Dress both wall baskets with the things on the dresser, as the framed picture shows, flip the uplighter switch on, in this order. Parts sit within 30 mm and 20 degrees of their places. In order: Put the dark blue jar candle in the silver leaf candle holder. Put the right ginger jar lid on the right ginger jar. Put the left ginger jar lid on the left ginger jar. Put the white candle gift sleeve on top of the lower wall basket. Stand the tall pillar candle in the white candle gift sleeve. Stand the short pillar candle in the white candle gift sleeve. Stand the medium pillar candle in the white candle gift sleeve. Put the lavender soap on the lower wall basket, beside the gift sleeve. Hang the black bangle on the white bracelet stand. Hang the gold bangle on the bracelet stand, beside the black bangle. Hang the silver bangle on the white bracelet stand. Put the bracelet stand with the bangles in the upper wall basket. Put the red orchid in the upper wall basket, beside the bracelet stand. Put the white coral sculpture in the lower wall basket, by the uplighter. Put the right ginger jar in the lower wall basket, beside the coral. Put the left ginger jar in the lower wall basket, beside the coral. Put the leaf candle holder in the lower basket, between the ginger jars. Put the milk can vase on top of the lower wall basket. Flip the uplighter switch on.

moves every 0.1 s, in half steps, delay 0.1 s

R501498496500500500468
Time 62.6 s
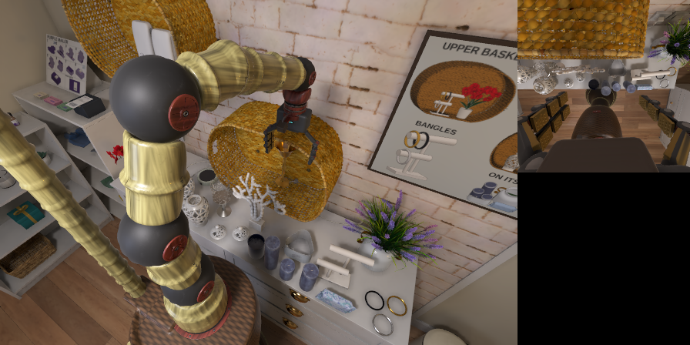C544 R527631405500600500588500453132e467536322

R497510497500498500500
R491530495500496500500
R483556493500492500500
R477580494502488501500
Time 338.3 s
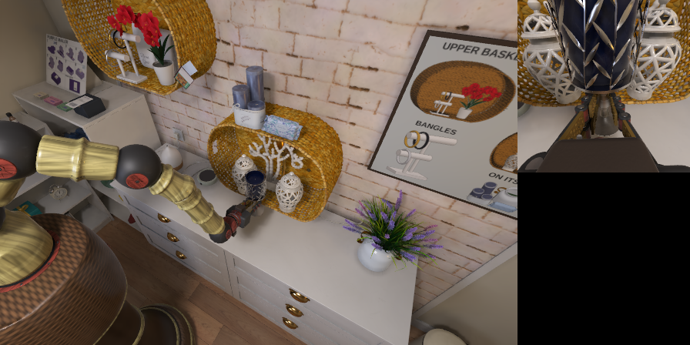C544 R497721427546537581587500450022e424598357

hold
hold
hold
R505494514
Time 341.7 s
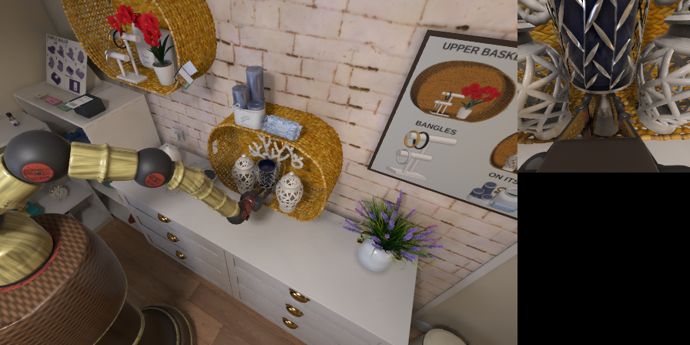C544 R510726451546537581587500450022e426611369

hold
hold
hold
R496494499500500500522
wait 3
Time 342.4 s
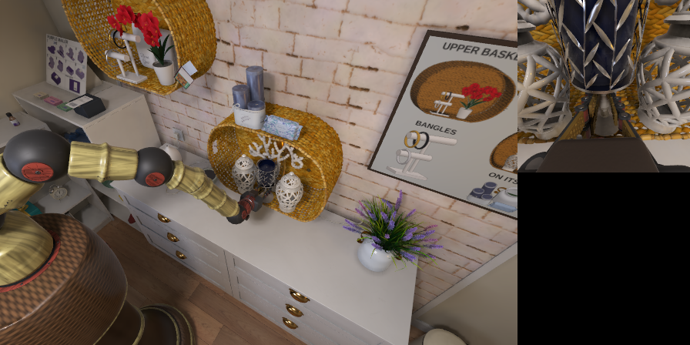C544 R510726451546537581587500450022e426610369

hold
R495500497
hold
hold
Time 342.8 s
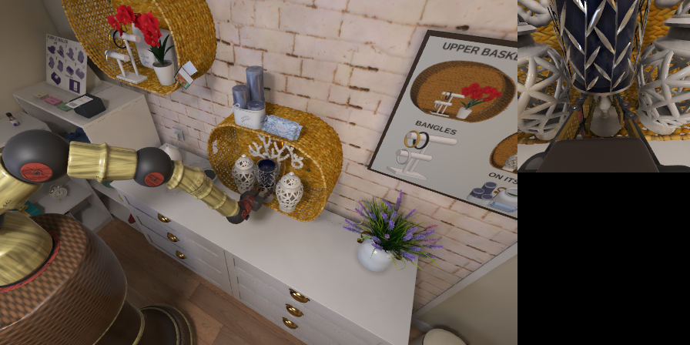C544 R510725451546537581587500450042e426610369

hold
hold
R484488481
R473478462
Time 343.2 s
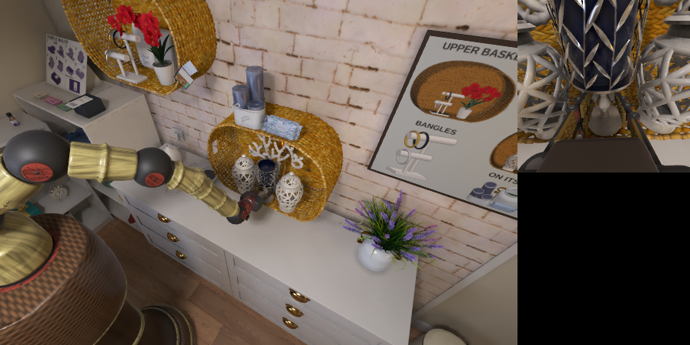C544 R510725450546537581587500450044e426611369

R464472443
R456472432
R445484429505500497500
R436500429510500494500
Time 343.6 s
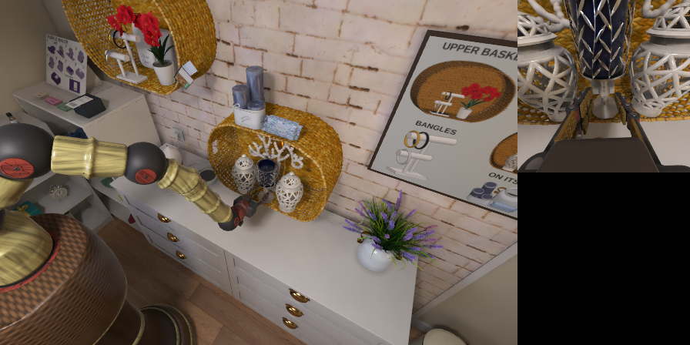C544 R502721438546537580587500450044e425602364

R424522428514500493500
R420530427517500490500
R415536425517500490500
R415534425517500490500
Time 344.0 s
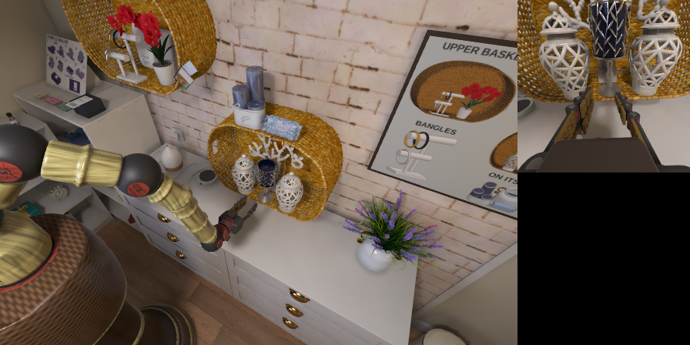C544 R487725424548527583587500450044e424605356

R418530428517500490500
R425528434515500490500
R441522449513498491500
R459514466
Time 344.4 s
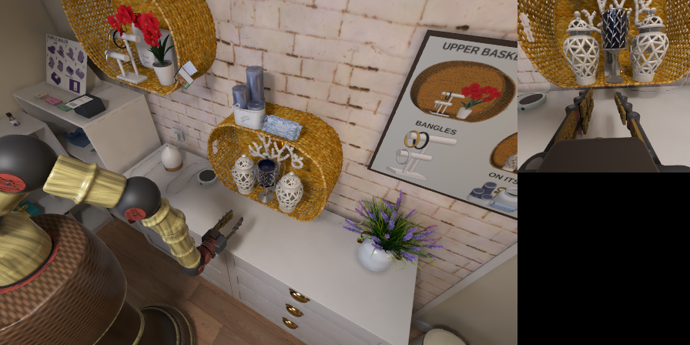C544 R472732410550514586586500450044e423616347

R479506484505500497500
hold
R496498499
hold
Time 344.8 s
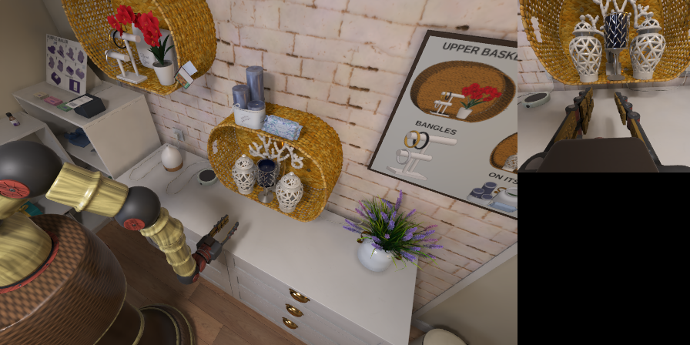C544 R468733407550511586587500450044e422621344

hold
B500497500
B501493500
B501487500
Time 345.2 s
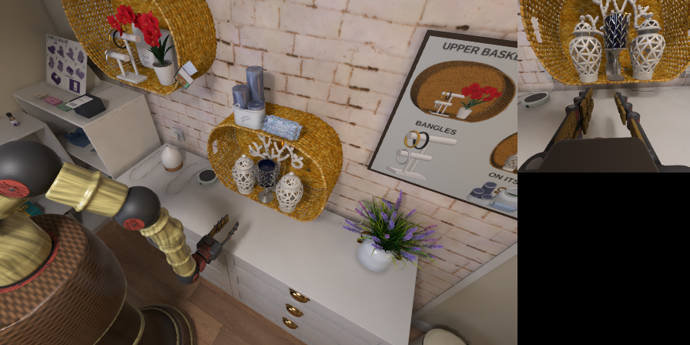C544 R469733406550511586587500450044e422621344

B502482500
B502476500
B502471500
B503466500
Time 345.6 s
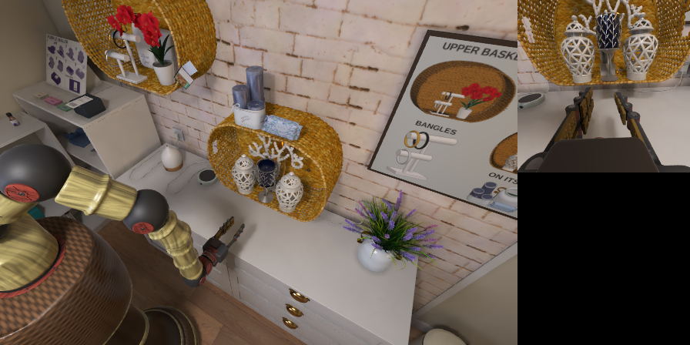C544 R476733403550511586587500450044e429621341

B504462500
B504457500
B504453500
B504449500
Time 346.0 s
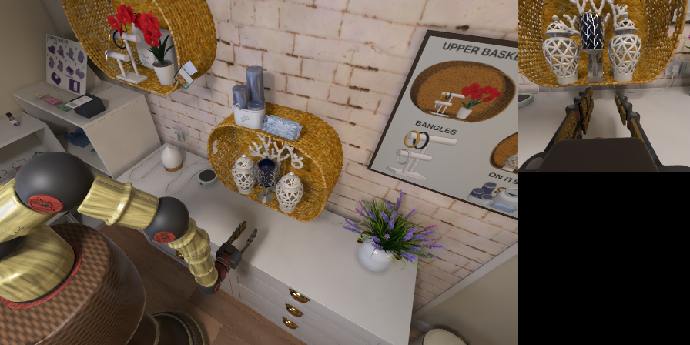C544 R492733397550511586587500450044e443621335

B504446500
B505443500
B505441500
B505438500
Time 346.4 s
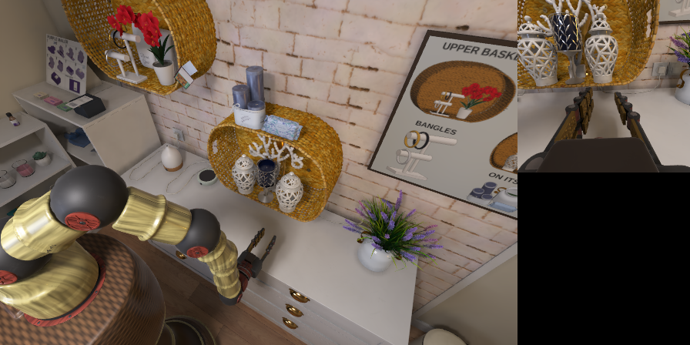C544 R512733387550511586587500450044e463621326

B505436500
B506435500
B506435500
B506434500
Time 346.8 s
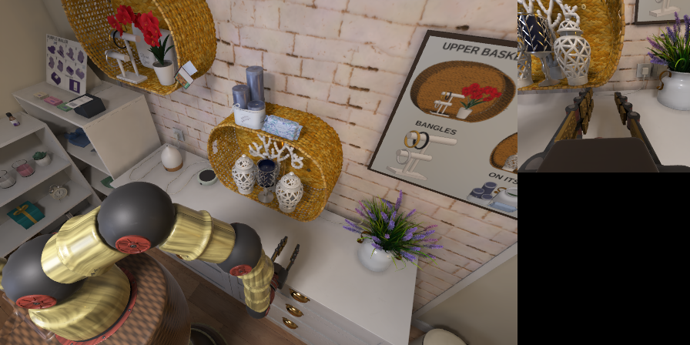C544 R537733377550511586587500450044e487621316

R496496501 B506434500
B506434500
B505435500
B505437500
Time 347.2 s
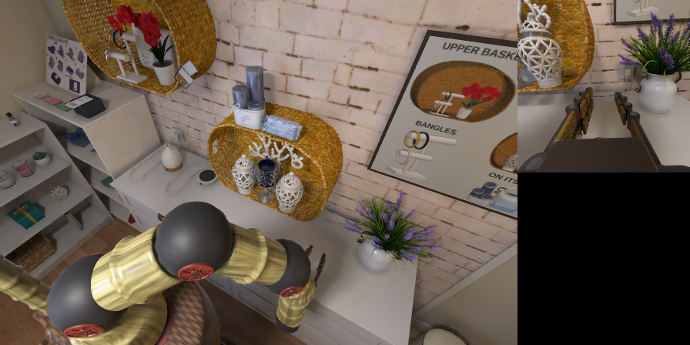C544 R562733366550511586587500450044e513621305

B505439500
B505441500
B505444500
B505447500
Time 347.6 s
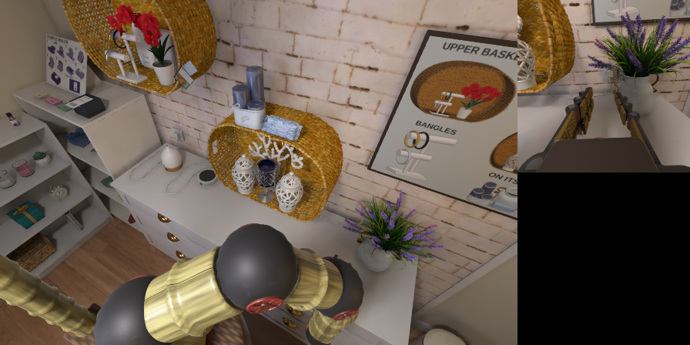C544 R585733356550511586587500450044e536621295

B505451500
B504455501
B503459500
B503463500
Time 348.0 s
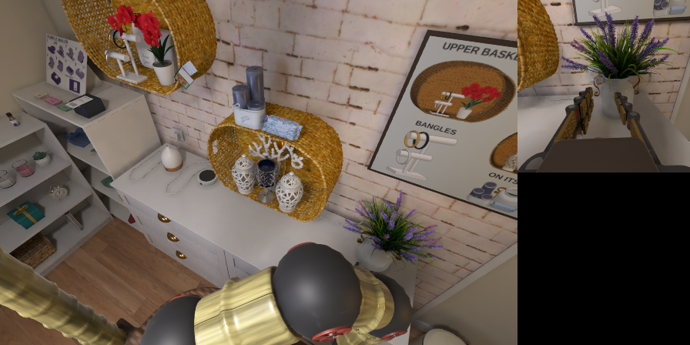C544 R603734349549511586587500450044e555621287

B503468500
B502473500
B502478500
B501484500
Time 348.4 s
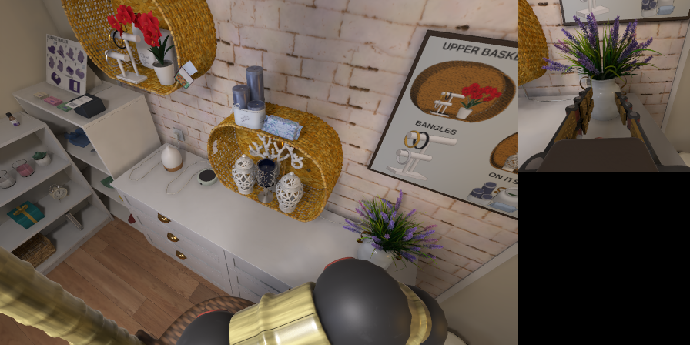C544 R615734343550511586587500450044e568621281

B501490500
B500495500
hold
hold
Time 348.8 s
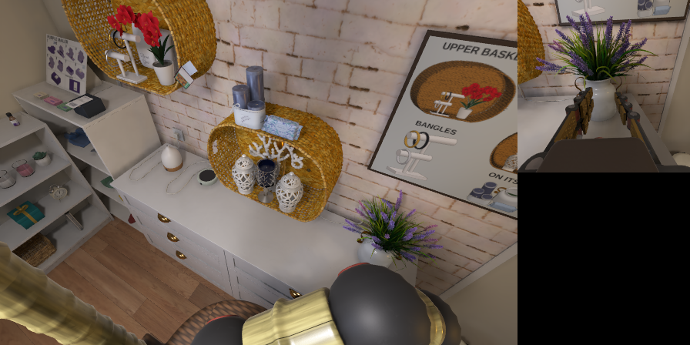C544 R619733342549511586587500450044e572621279

hold
hold
R495506509505500497540
R492516523510498494540
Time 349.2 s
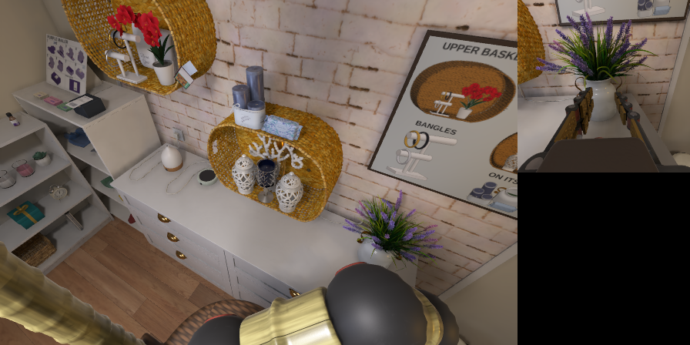C544 R619733342550511586587500450044e572621279

R490524537515498492540
R496522545518500488540
R504518547518500488540
R513508543517500490540
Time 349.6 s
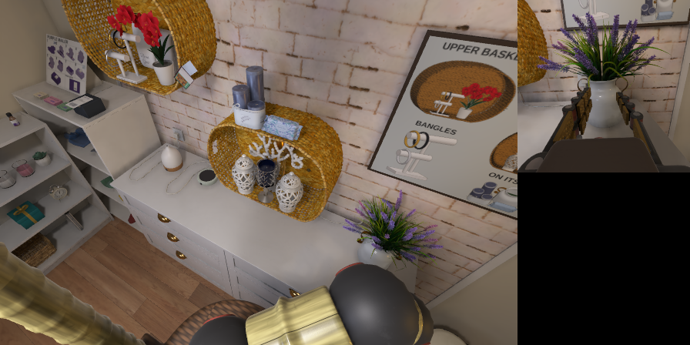C544 R618739350549498587587500451055e570634284

R520500532514500493540
R515496523510502494540
R508494510505502497540
R499496502501500498540
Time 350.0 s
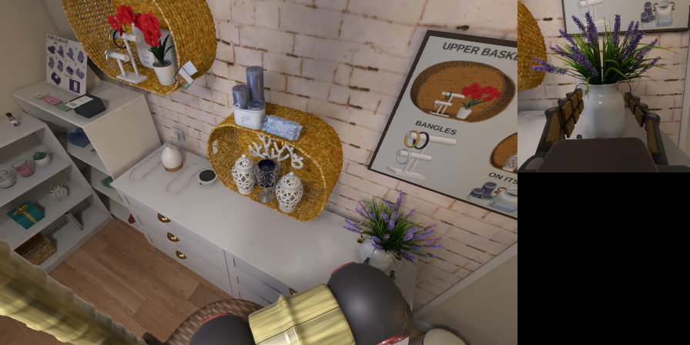C544 R622740356549488586587500451090e568645289

R499496498500500500538
hold
hold
hold
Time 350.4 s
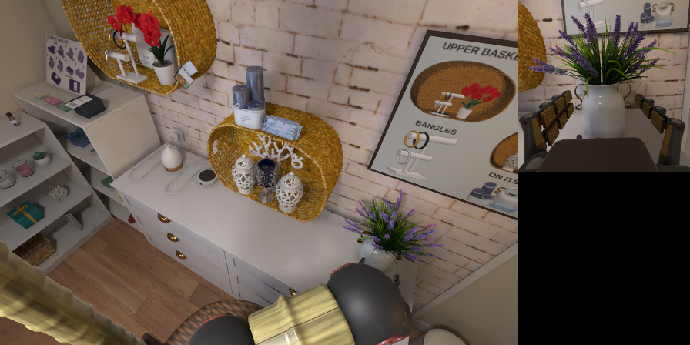C544 R622739356549487586587500451125e568645289

hold
R504498518
R513498537
R521498551
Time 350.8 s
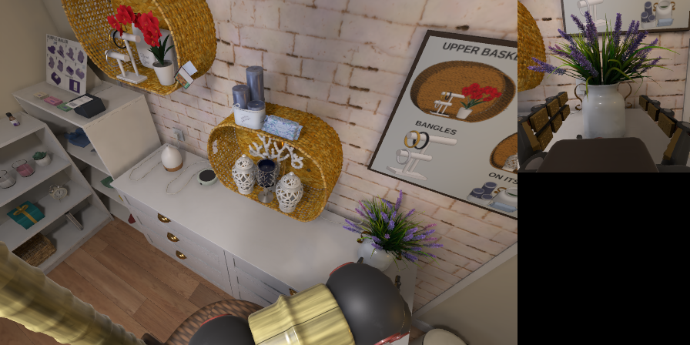C544 R623740359549487586587500451132e568645290

R523498554498502499500
R522498549
R522494543
R521494539
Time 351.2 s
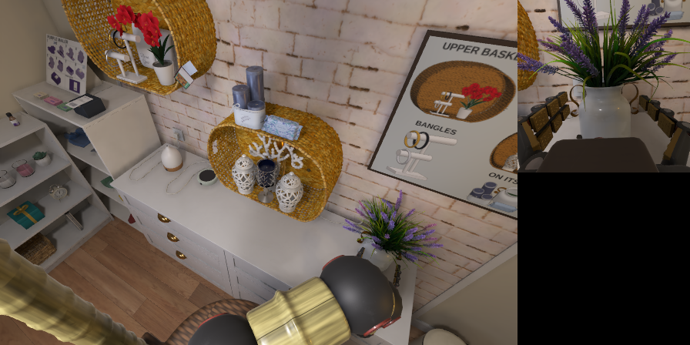C544 R628740370550488586587500450132e567647297

R519496538
R521494539
R519496538
R515490529
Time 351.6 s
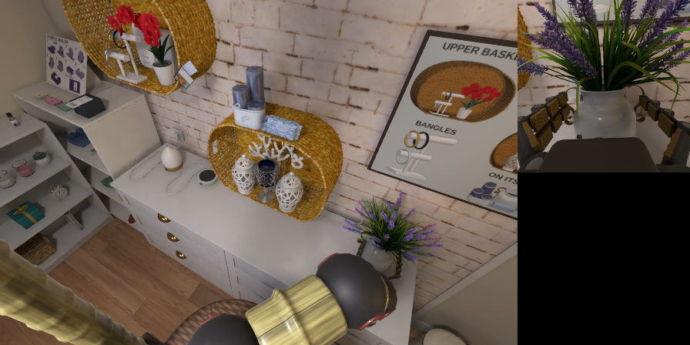C544 R633740378550488586587500450132e566649301

R507486519
R502486507
hold
hold
